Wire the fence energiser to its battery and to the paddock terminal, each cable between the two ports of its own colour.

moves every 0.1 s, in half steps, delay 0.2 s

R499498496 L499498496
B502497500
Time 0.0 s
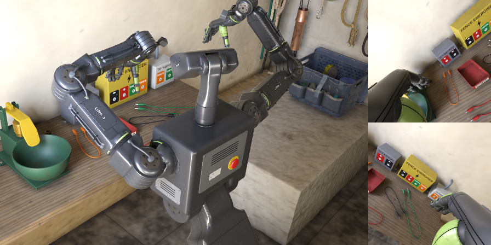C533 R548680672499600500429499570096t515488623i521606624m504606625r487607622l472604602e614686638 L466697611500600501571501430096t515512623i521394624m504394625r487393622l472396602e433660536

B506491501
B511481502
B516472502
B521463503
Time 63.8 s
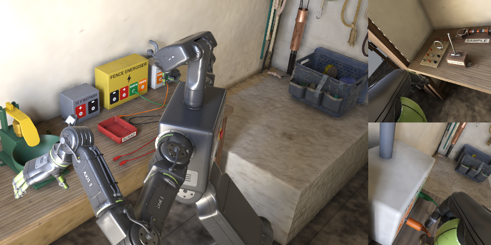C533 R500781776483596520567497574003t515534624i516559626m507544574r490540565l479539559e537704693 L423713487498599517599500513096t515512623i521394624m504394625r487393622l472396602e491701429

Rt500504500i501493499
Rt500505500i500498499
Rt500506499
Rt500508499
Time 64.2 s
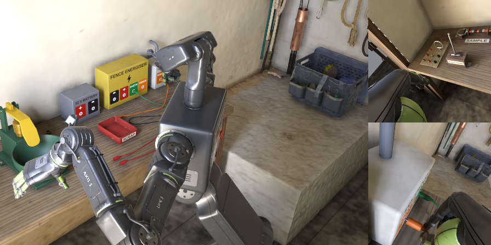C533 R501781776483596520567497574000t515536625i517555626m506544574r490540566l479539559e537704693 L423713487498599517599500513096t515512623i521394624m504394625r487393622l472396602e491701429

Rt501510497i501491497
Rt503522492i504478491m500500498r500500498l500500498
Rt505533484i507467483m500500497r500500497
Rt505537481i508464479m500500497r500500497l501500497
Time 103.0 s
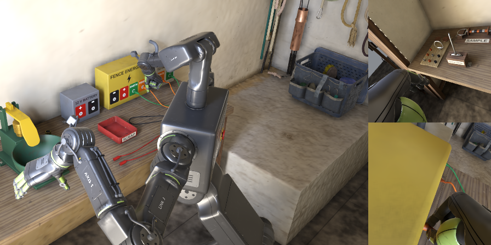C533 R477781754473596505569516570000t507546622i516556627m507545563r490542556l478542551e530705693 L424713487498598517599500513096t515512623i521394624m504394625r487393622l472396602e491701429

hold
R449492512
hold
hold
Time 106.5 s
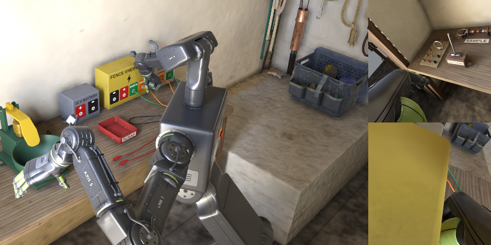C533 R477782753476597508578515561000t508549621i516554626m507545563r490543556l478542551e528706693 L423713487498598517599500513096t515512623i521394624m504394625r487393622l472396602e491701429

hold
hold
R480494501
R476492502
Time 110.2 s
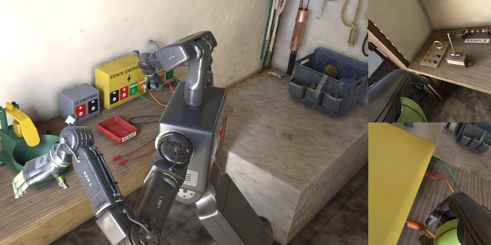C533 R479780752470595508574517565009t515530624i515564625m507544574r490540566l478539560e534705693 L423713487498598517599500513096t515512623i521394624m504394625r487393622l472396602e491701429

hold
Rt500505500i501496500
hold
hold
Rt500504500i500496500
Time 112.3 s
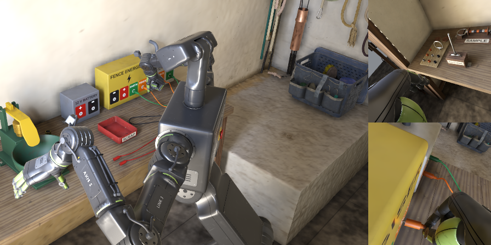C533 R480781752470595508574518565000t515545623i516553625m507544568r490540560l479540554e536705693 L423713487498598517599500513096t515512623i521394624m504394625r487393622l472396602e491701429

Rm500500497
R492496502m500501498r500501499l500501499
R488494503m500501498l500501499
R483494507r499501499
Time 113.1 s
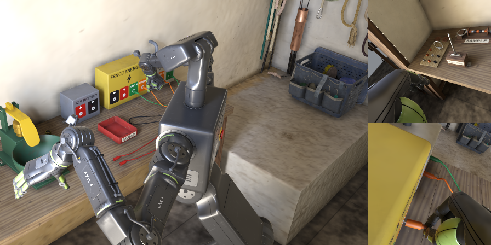C533 R479780752471595508574518565000t512545623i516554625m507545563r490542556l478541551e534705693 L423713487498598517599500513096t515512623i521394624m504394625r487393622l472396602e491701429

R467492509i507468482
R465492510
R465490510
R465490510
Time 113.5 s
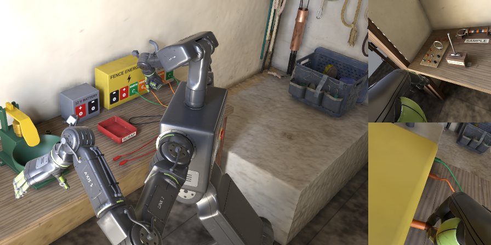C533 R478781753471595508575517564000t508549621i516555625m507545562r490543556l478542551e532705693 L423713487498598517599500513096t515512623i521394624m504394625r487393622l472396602e491701429

R465490510
Rt513523488
hold
hold
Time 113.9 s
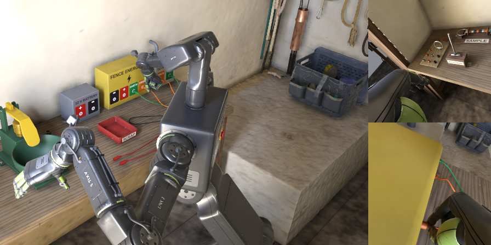C533 R477781753472596508575517564000t505550620i516556626m507545562r490543556l478542551e530706693 L424713487498598517599500513096t515512623i521394624m504394625r487393622l472396602e491701429

R463490510
R461490511
R459490511
R456490512
R453490511
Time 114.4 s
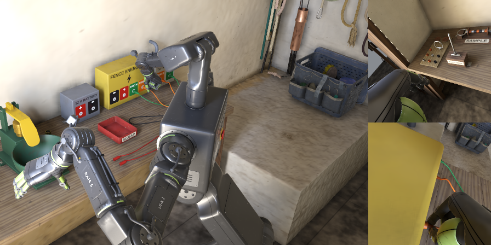C533 R477781753472596508576516563000t505551619i516556626m507545562r490543556l478542551e530706693 L424713487498598517599500513096t515512623i521394624m504394625r487393622l472396602e491701429

R453490511
R454490513
hold
hold
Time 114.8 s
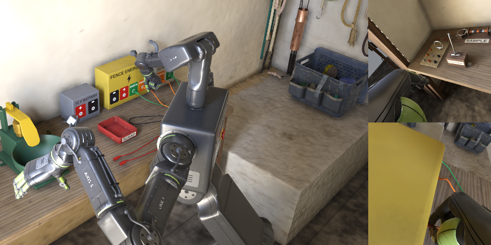C533 R476781753473596509576516563000t505552619i516557626m507546562r490543556l478542551e529706693 L424713487498598517599500513096t515512623i521394624m504394625r487393622l472396602e491701429

R451490511502494508500
R451490509502496508500
R451492509502496508500
R449492510502496508500
R448490508503498510500
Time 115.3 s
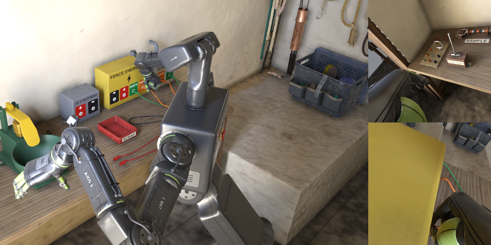C533 R476781753473596509577516562000t504552619i516558626m507546562r490543556l478542551e528706693 L424713487498598517599500513096t515512623i521394624m504394625r487393622l472396602e491701429

R448490506503498510500
hold
R454486504504496507500
hold
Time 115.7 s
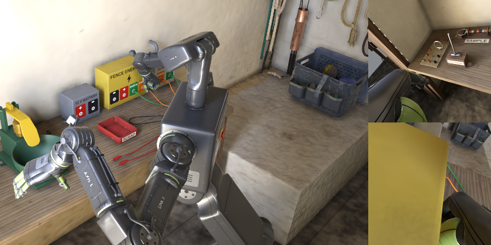C533 R475781753473596510579517559000t505553619i516558626m507546562r490543556l478542551e526706693 L423713487498598517599500513096t515512623i521394624m504394625r487393622l472396602e491701429

R455486504502494506500t513519490
hold
hold
R463486502t513518491
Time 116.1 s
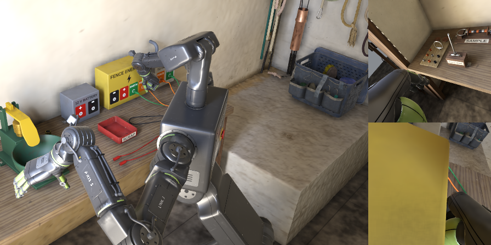C533 R474782753473596510580516557000t505554618i516558626m507546562r490543556l478542551e525707693 L424713487498598517599500513096t515512623i521394624m504394625r487393622l472396602e491701429

R473486499t512508497i505474488m500498503r500499502l500499501
R484484494501496504500t509488503i501494496m500496506r500498506l501498505
R496478486501496502500t508475506i499508499m500498510r500497507l500499506
R506460476500492500500t506473505i499509499m500499506r500499507l501498507
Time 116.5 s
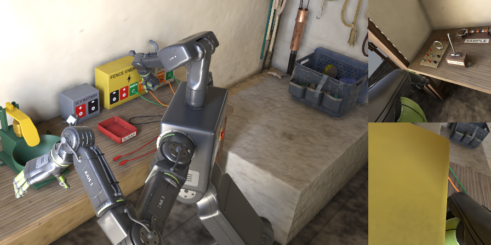C533 R474782753472596510580517558000t505554618i516558626m507546562r490542556l478542551e526706693 L423713487498599517599500513096t515512623i521394624m504394625r487393622l472396602e491701429

R513442465501486498500t502482503i500505499
R508428452501476498500m500500502r500500502
R501424442501464498500i501497499r500500502l500500501
R495432435501456498500i500498500r500500501
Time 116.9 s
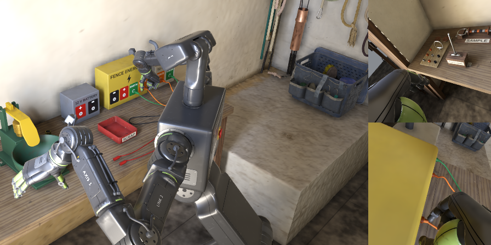C533 R475776749472596509577517562015t515527624i514571626m507543571r490540565l479539559e534704693 L423713487498599517599500513096t515512623i521394624m504394625r487393622l472396602e492701429

R489442428503452495500m499500502
R488452425503450495500
R488456425503448495500t500501500i500499500e544504488
R487454423503448497500e541508489 Le496504501
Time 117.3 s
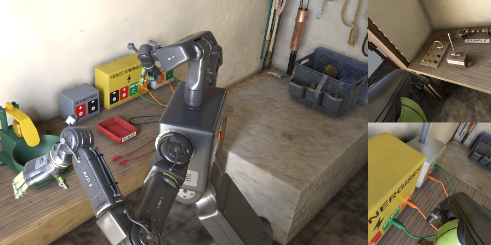C533 R475761735473596502555514583016t515525624i515569625m506543573r490540566l479539560e547702692 L423713487498598517599500513096t515512623i521394624m504394625r487393622l472396602e491701429

R487452423501448498500e534506487
R488448425501448498500e530502488
R488446425503448497500e525504491
R487444423504448499500
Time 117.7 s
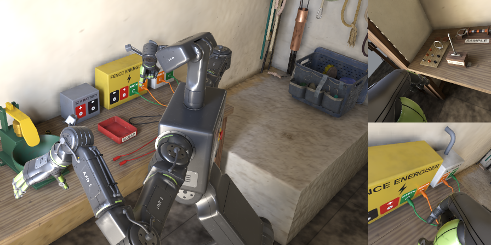C533 R472751718476597495520510598015t515526624i515569625m506543574r490540566l479539560e556703689 L423713487498598517599500513096t515512623i521394624m504394625r487393622l472396602e491701429

R487442423504448499500
R486440425504448499500
R486442425504448499500
R488442425504450501500
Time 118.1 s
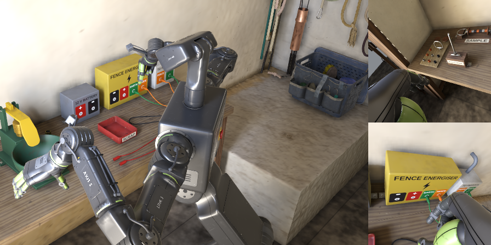C533 R470739701481598490481506598015t515526624i515569625m506543574r490540566l479539560e560704688 L423713487498598517599500513096t515512623i521394624m504394625r487393622l472396602e491701429

R488442425504450501500
R487442423502448501500
R486444425502448501500
R487446431502452501500
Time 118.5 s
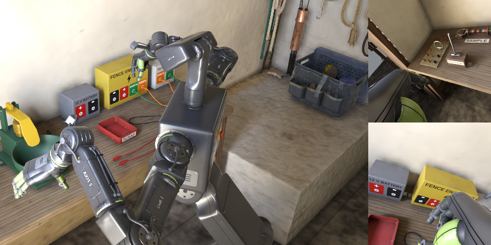C533 R468727685485598488446502584015t515526624i515569625m506543574r490540566l479539560e559703688 L423713487498598517599500513096t515512623i521394624m504394625r487393622l472396602e491701429

R489452439502458501500
R492466455502470501500
R495480472501482502500
R499490488500490500500
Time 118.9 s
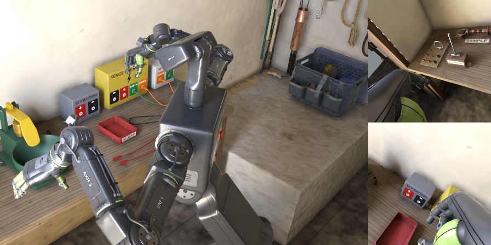C533 R466715669489598486420500559015t515526624i515569625m506543574r490540566l479539560e554702690 L423713487498598517599500513096t515512623i521394624m504394625r487393622l472396602e491701429

hold
hold
hold
hold
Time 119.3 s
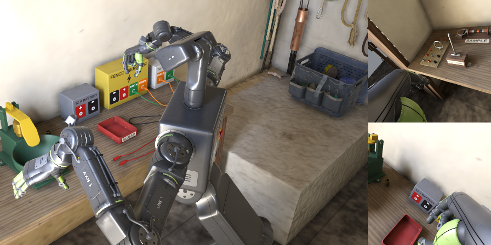C533 R465713666490599486414499552015t515526624i515569625m506543574r490540566l479539560e552701690 L423713487498598517599500513096t515512623i521394624m504394625r487393622l472396602e491701429

R498498501
B500498496
B500495488
R501500502 B499492479
B498489471
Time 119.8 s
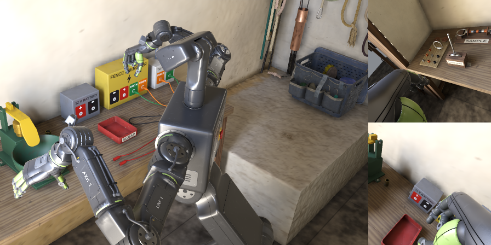C533 R466713666490599486415499553015t515526624i515569625m506543574r490540566l479539560e552701691 L422713488498598517599500512096t515512623i521394624m504394625r487393622l472396602e491701429

B498485463
B498482456
B498479449
B497477442
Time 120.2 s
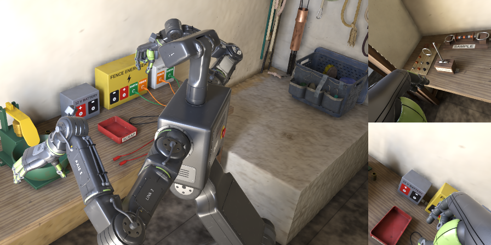C533 R479713677489599487420499560015t515526624i515569625m506543574r490540566l479539560e565701693 L418713504500598518600500503096t515512623i521394624m504394625r487393622l472396602e482701437

B496474436
B496472431
B495471427
B495470423
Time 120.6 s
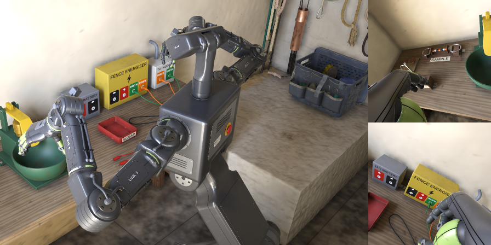C533 R504713694487599489432499574015t515526624i515569625m506543574r490540566l479539560e591701694 L414713534503598517599500485096t515512623i521394624m504394625r487393622l472396602e466701456

B495468420
B495467418
B494467418
B494468418
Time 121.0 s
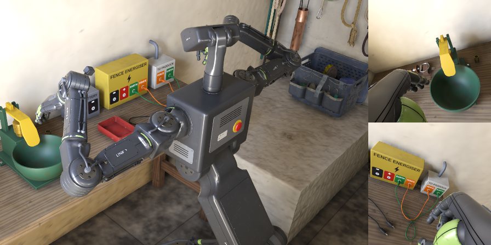C533 R543713708484599493452499587015t515526624i515569625m506543574r490540566l479539560e626701688 L417713574507598516592500462096t515512623i521394624m504394625r487393622l472396602e449701486

B495468418
B495468419
B495469422
B495470426
